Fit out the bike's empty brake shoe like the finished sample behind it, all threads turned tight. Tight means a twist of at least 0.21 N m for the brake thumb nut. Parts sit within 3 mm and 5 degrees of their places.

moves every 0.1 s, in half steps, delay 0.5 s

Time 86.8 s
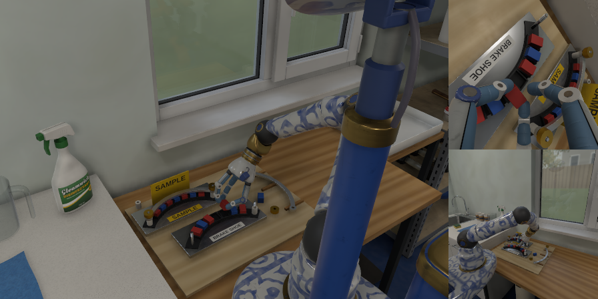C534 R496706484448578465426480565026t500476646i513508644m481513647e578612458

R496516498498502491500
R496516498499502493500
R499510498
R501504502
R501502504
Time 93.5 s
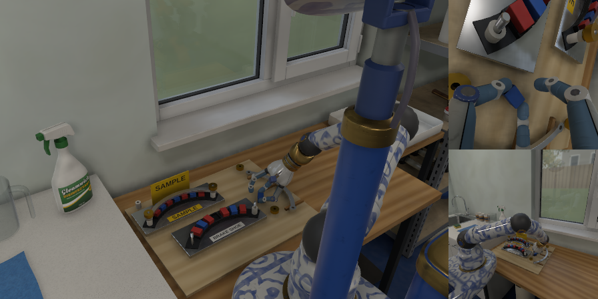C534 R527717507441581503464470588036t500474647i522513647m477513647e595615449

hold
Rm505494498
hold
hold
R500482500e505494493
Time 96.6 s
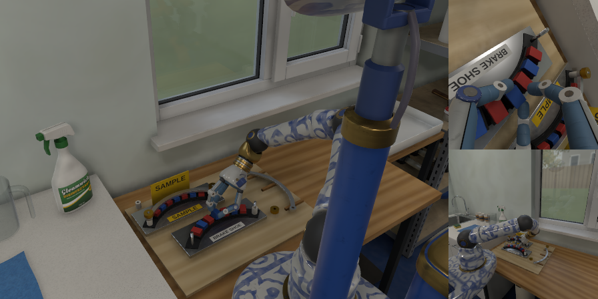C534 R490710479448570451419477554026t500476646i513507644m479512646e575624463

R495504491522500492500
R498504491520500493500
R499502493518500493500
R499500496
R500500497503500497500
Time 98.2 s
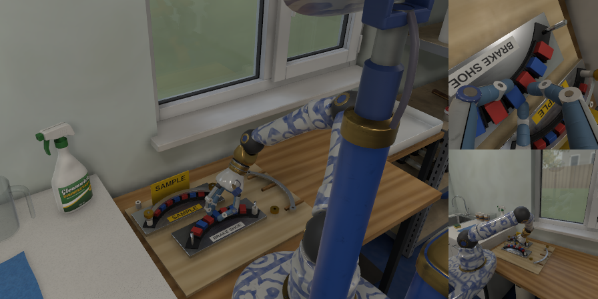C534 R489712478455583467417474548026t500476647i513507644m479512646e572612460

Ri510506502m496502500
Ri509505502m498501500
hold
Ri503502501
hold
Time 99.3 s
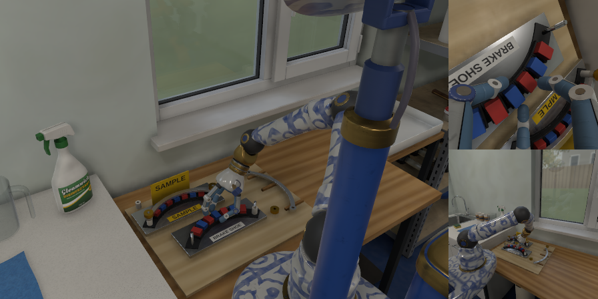C534 R489712478455583467417474548047t500469647i527515646m473516647e572612460

R474414507509490498500t500502500i499499500m502499500
R442418516520480496500t500505498i495497498m506497498e452456491
R410434525527470495500t500502500i499499500m502499500
R390460532533462492500t500504499i496498499m505497499
R381482534536458490500t500511497i487492495m514492495
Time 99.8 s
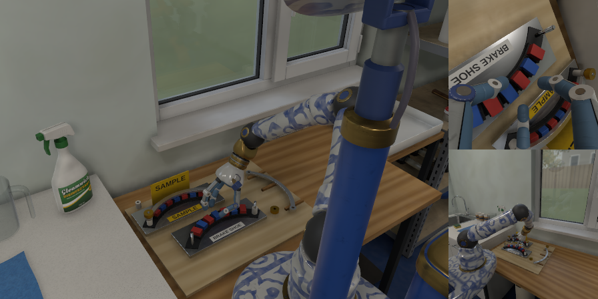C534 R489705478455583467417474548047t500469647i527516646m473516647e572609459

R379494534535456488500t500503501i498499501m502499501
R377500535534456487500t500503499i496498499m505497498
R380506536534456487500t500512496i486492494m514492493
R386514533531458484500t500499501i502501502m498501502
R403534529527464485500t500502500i497498500m502498500
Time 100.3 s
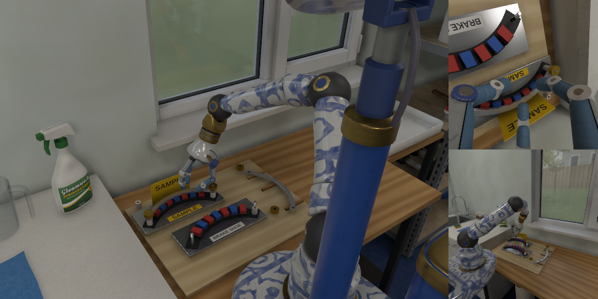C534 R468688485467592477406471519036t500474646i523513645m478513646e556600457

R420552524519470489500t500494503i507504504m491505505
R448566516513480491500
R471572509509488495500
R487562506
R497548505
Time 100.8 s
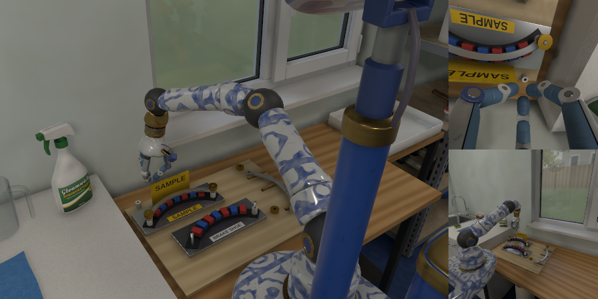C534 R437690495486599494405485472016t500482645i514508644m488507644e518610458

R501528502503500500500
hold
hold
hold
R498510501
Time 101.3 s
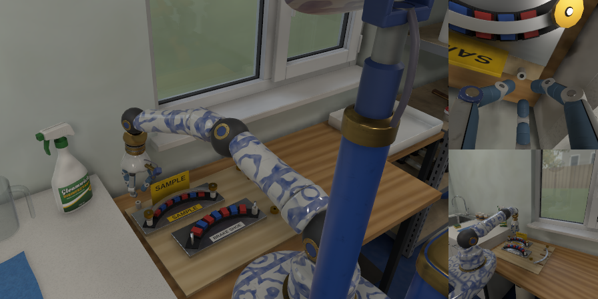C534 R427706498492600501409493459027t500479646i518510646m481511647e499628453

R500522503
R500534503
R498540501
R497536500
R499526498
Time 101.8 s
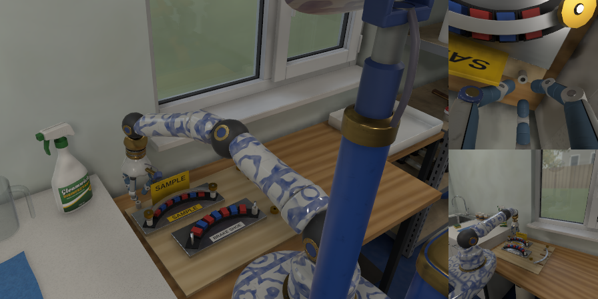C534 R427708498492600502409494458027t500478646i518510646m481511647e499629454

R502512499500500500500
R502504499
hold
Rt500502500i499499500m503499500
Rt500504500i497498500m505498500
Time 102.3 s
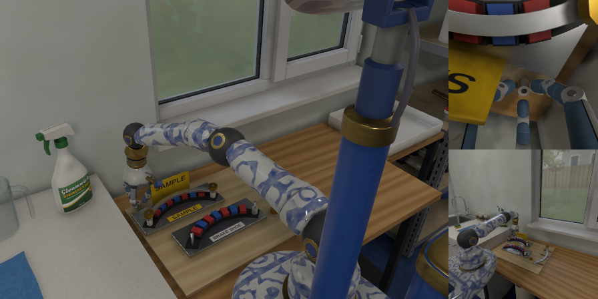C534 R427717498492600502409494458027t500478646i518510646m481511647e498634453

Rt500504500m505497500
Rt500504501i496498501m505497500
Rt500504500i496498500m505497499
Rt500505500i496498500m505497500
Rt500502499i498499499m502499499
Rt500506497i492496496m508495496
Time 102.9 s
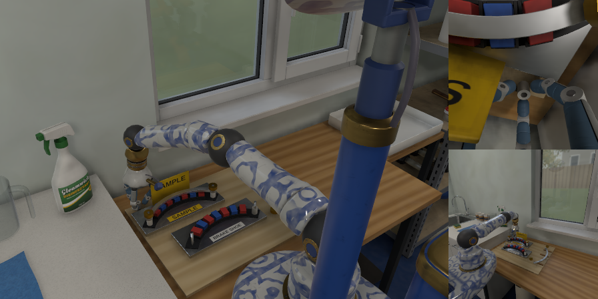C534 R427718498492600502409494458023t500480646i517510646m483510647e498635453

Rt500511494i486492492m513492491
Rt500513493i483490490m516490489
hold
Ri483491490m515491491
hold
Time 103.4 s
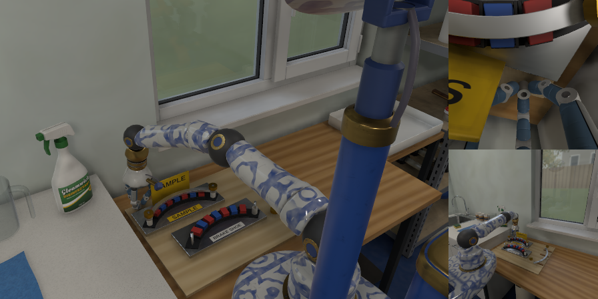C534 R427718498492600502409494458015t500485647i514508647m488507648e498635453

hold
R500482500e504498505
R500462500
R500434500
R503412497
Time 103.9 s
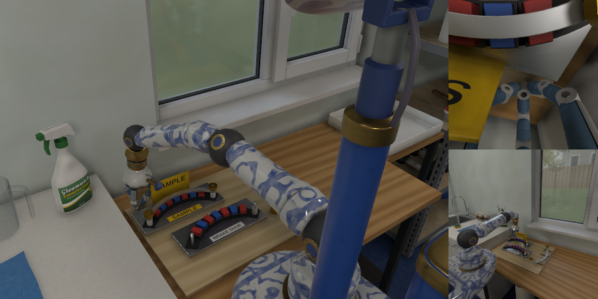C534 R427718498492600502409494458012t500486646i513507646m489507646e498635453

R514400488
R524400476
R547432451500502500500
R572472427499504498500
R588494415499504498500e594408495
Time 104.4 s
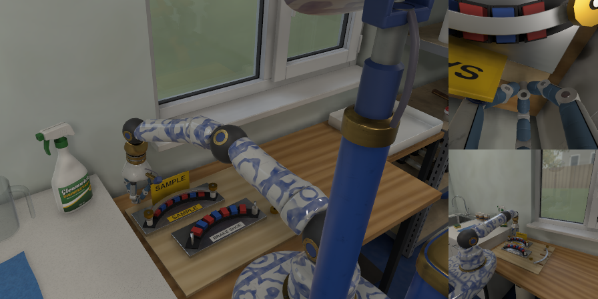C534 R427710498492600502409494458012t500486646i513507646m489507646e499631454

R590500414499504498500
R590500414497504500500
R588500415496504498500
R588502415497504497500
R584504417499504498500e553444457
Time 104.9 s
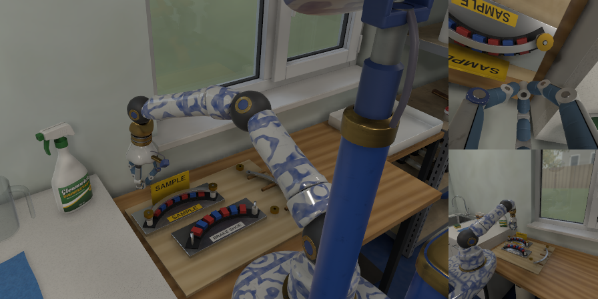C534 R437691488492600503409494460012t500486646i513507646m489507646e513607454

R575518427
R561532442497502500500
R534540465
R514538485
R503524497
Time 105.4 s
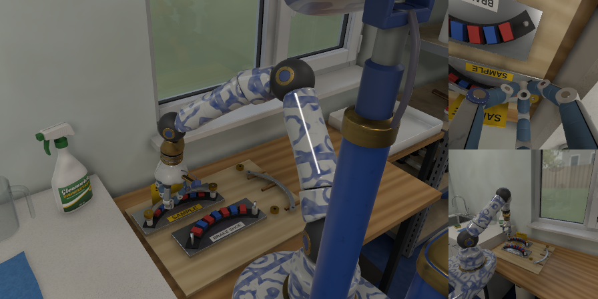C534 R461691466492600503407494464012t500486646i513507646m489507646e533586445

R500508500499500498500
hold
hold
R500504503497502497500
R502510506495502494500
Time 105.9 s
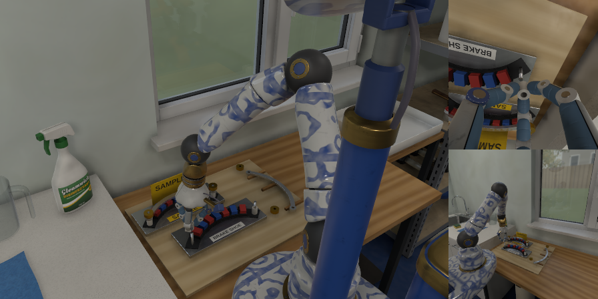C534 R473698453492600503406493465012t500486646i513507646m489507646e537580440

R501512504
R501510502t500512494i483492490m514491491
R500508500
R500508500
hold
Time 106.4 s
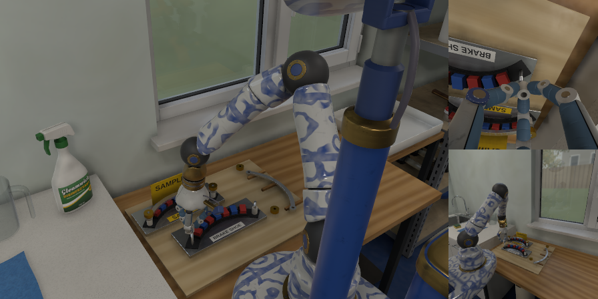C534 R474700453493600501406494466012t500486646i513507646m489507646e537582441

hold
R500500500
hold
R500502500
R500512500
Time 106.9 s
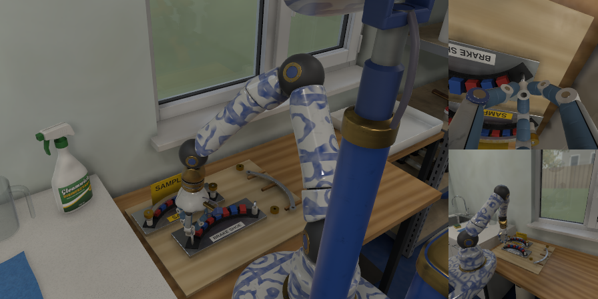C534 R474703454495600500406495466012t500486646i513507646m489507646e535584444

R500524500
R500532500
R500534500
R500534500
R500528500
R500516500
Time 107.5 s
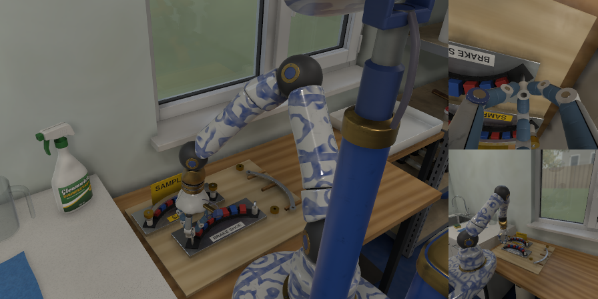C534 R474705454495600500406496466012t500486646i513507646m489507646e535585444

hold
hold
hold
Rt500506498i491496496m508495496
Rt500500501i499500500m501500500
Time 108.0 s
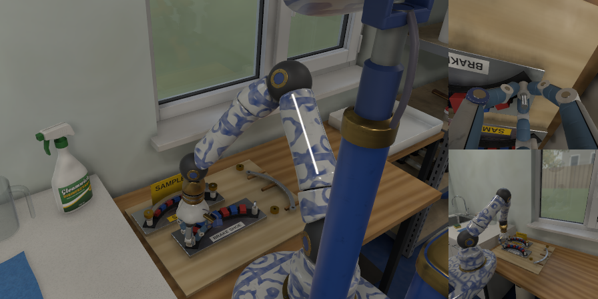C534 R474713454495600500406496466012t500486646i513507646m489507646e530589447

Rt500499500i501500500m499500500
Rt500499499i501501500m499501500
Rt500498499i501501499m499501499
Rt500498499i502501499m498501499
Rt500495500i504503500m494503500
Ri504502500
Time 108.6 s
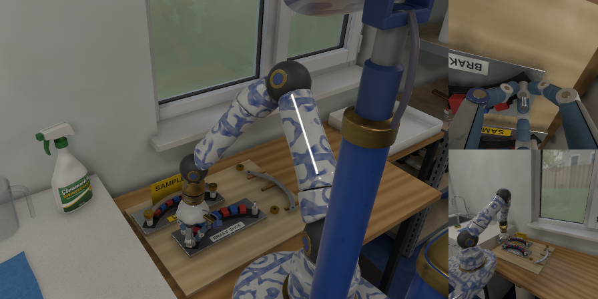C534 R474714454495600500406496466015t500484647i514508647m488507647e530589447

hold
hold
hold
hold
R502496499
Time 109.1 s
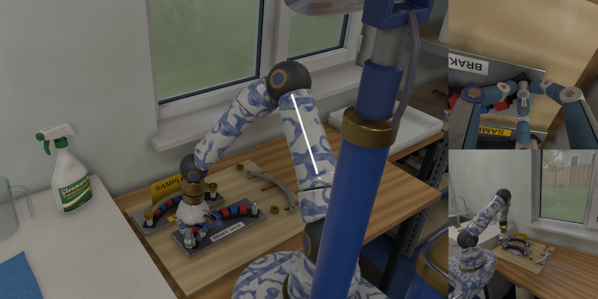C534 R474714454495600500406496466023t500480646i517510646m484509646e530589447

R502490499
R500476500
R503464503500502500500
R517450514499512498500
R533444529499528498500t500499500m499501500e548472482
R559462552499548498500
R579488572496564498500t500498500i501501500
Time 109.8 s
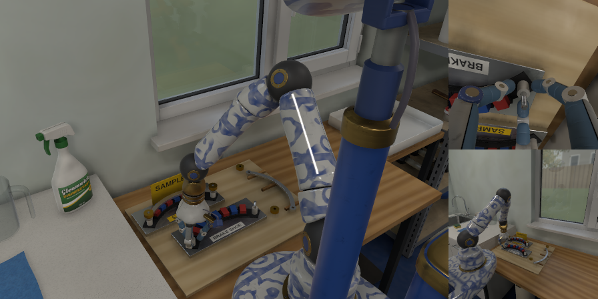C534 R474713453495600500406496466028t500478646i519511646m481511647e530588447

R588502580496570498500t500499500
R589502581499572498500t500499500i502501500m499500500
R588500580499572498500
R588500580497572497500t500499500m499501500
R589502581497572497500e533510511
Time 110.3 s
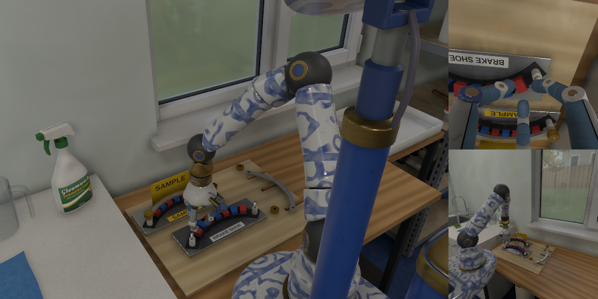C534 R481701460496600500401496487029t500478646i519511646m480511647e540582442

R590500579499572498500t500499500m499501500e532512512
R588500580500572497500e527514513
R588500580500572497500t500499500i501501500
R588500580500572497500m499500500
R587502578500570497500t500499500
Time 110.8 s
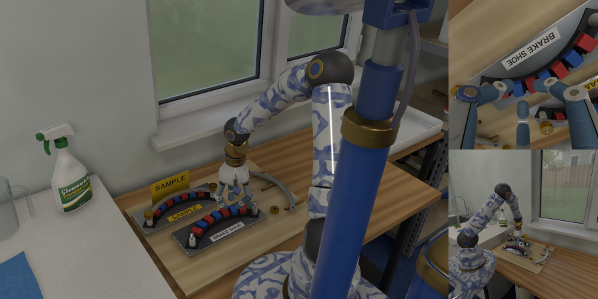C534 R505701482497600499414498552032t500476646i521512646m479512647e551582443

R580508574500564497500
R568516563502554499500
R543526537502534499500
R519530515502516499500
R504520505
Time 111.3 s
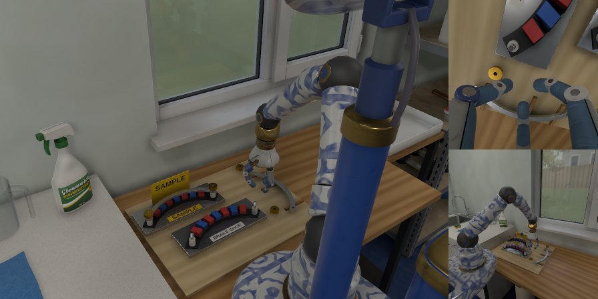C534 R530701503499600499466500594034t500475646i522513646m478513647e558586447

hold
hold
hold
R504512502
R512524505500498500500
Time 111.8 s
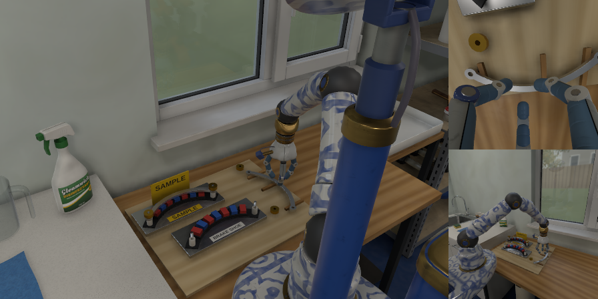C534 R545707516500600499507501600035t500474646i522513646m478513647e561595453

R517536507
R519544507
R512540505e510528515
R504530505e506522510
R500516500e502510506
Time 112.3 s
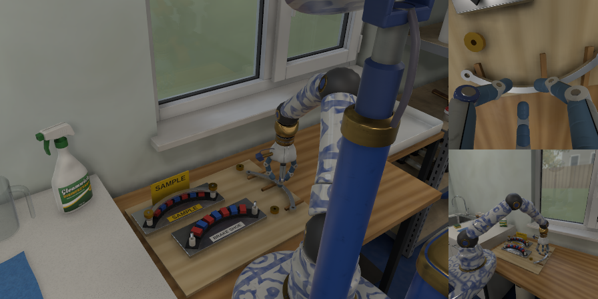C534 R545708517500600500507500600035t500474646i522513646m478513647e561596454

hold
hold
R500500500t500502500i499499500m503499500
Rt500505500i497498500m505498500
Rm505497500
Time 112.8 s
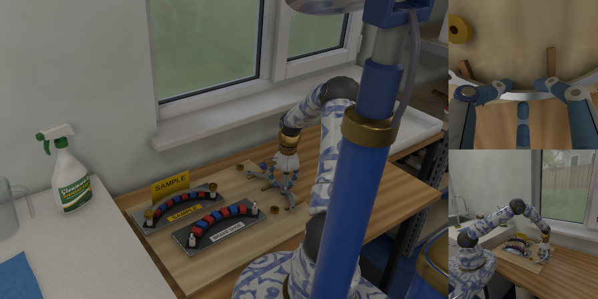C534 R549718518500600500507500600035t500474646i522513646m478513647e563602458

Rt500505500i497498500m505497500
Rt500505500i497498500m505497499
Rt500504500i497498500m505497499
Rt500505500i497498501m500500499
Rt500505500i496498501
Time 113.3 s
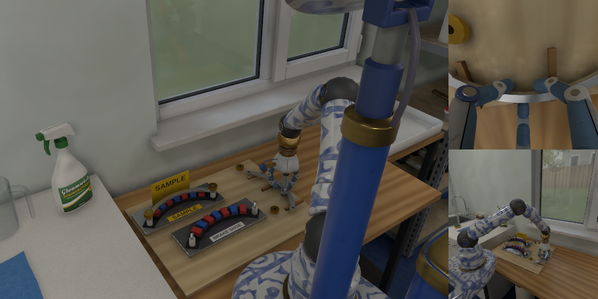C534 R549719518500600500506500600031t500477646i521512646m480512647e563603458

Rt500506500i495498500
Rt500506500i494497500
Rt500506499i494497499m500499500
Rt500507499i494497499
Rt500506499i494497499
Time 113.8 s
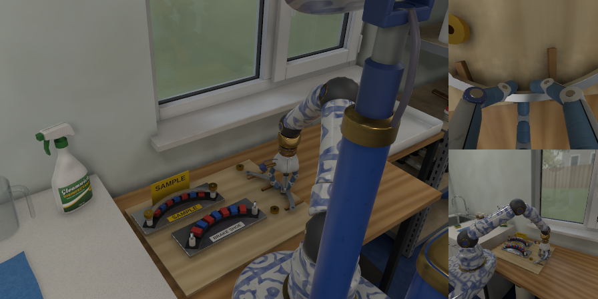C534 R549719518500600500507500600022t500483647i517509647m484510647e563603458

Rt500505500i495497500
Rt500500499i495497499m502499499
Rt500505497i494497496m508495497
Rt500514492i483491488m519489490
Rt500522486i475486479m528484482
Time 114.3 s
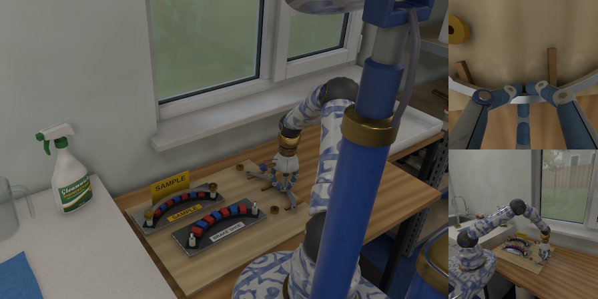C534 R549719518500600500506500600013t500491647i511506647m481511647e563603458

Rt500523485i473485477m530482480
Rm529482480
hold
hold
R500482500
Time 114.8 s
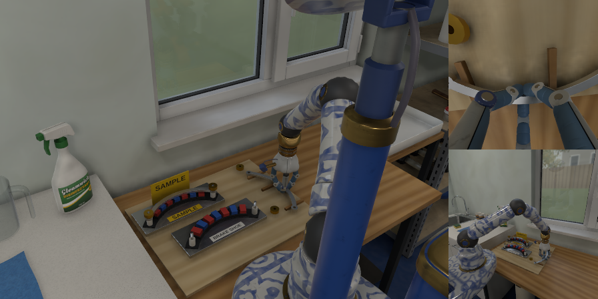C534 R549719518500600500506500600008t500494646i507503646m481511647e563603458

R499462498500498500500
R493436495500494500500
R485418489500486500500
R465418475500470500500
R446432459500454503500
R437456452500444503500
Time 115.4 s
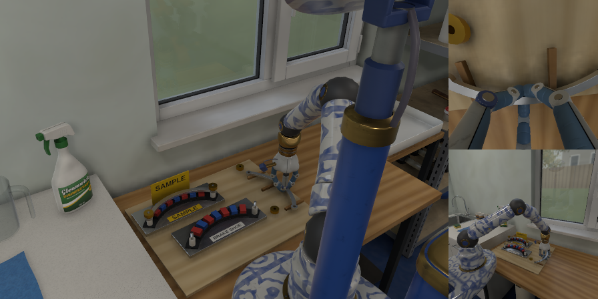C534 R549718518500600500507500600006t500495646i506503646m482511646e563602458

R435480450500442503500
R435494450500440503500e498486486
R433498450498440504500
R434498449498442504500
R433500450501442504500
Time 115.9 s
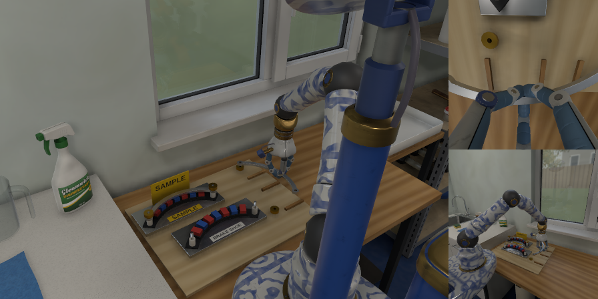C534 R541699513499600501485499599006t500495646i506503646m482511646e561589449

R433500450501442504500
R434498449501442504500
R434498449501442504500
R435500450501442504500e491504505
R439508455501446504500e492508509
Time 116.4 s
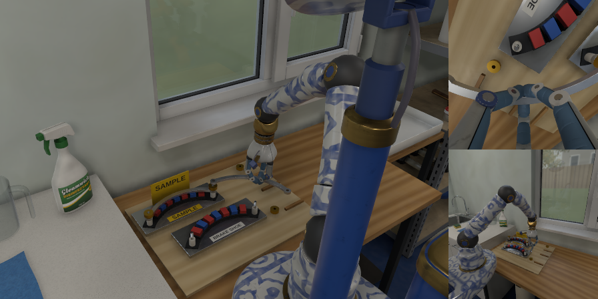C534 R523696499497600499435498576006t500495646i506503646m482511646e559584444

R449516462503454503500e488512513
R468526475503472503500e488514516
R485530489500488503500
R497520497498496501500
R499506498
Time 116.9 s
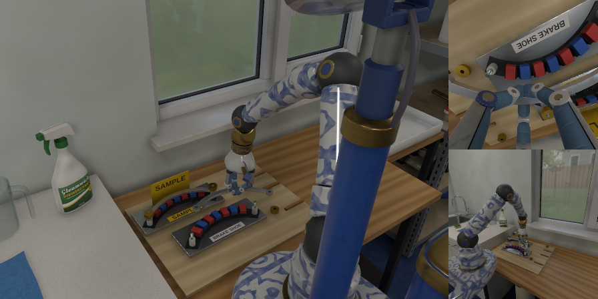C534 R505696486494600498405495530006t500495646i506503646m482511646e556583444

hold
hold
R501506504500502497500
R500512506502502496500
R498514504502502496500
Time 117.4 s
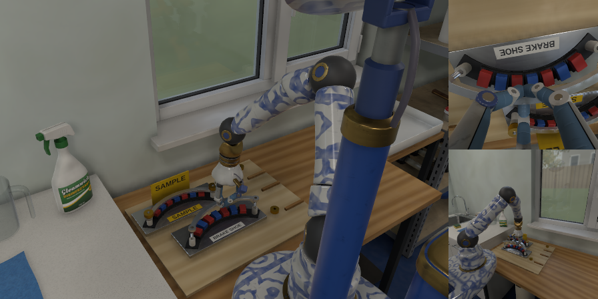C534 R497703480492600498400493507006t500495646i506503646m482511646e553586447

R500512500
R501512502
R501512502
hold
R499502498
